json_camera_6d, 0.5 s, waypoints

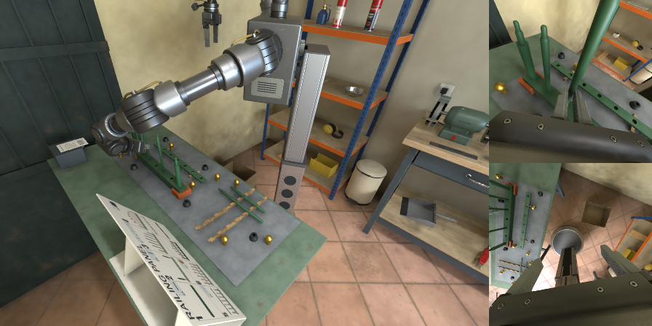R -155 -573 1097, -6 80 60, 21 -57 79, 110. L -445 -75 1038, 17 -2 99, 97 19 -16, 11. Base. Camera 710, 6 -80 -60
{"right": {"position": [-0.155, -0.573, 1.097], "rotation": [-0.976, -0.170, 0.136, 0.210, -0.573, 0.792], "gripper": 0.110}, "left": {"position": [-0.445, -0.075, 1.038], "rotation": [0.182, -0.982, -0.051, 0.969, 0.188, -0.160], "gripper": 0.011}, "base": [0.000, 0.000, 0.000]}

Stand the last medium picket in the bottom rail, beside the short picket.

{"right": {"position": [-0.155, -0.573, 1.097], "rotation": [-0.976, -0.170, 0.136, 0.210, -0.573, 0.792], "gripper": 0.110}, "left": {"position": [-0.446, -0.064, 1.046], "rotation": [0.182, -0.982, -0.050, 0.969, 0.187, -0.159], "gripper": 0.000}, "base": [0.000, 0.000, 0.000]}
